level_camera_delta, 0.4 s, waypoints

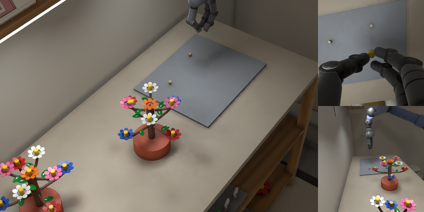R 124 1195 1605, 1 100 1, 77 -2 63, 4, tips 0 -14 176, 15 15 179, -15 10 177. Base. Camera 1390, -2 71 70, 100 3 0

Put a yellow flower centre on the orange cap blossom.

R457454371500500499496t500503499i500496498m500500500 B500500500
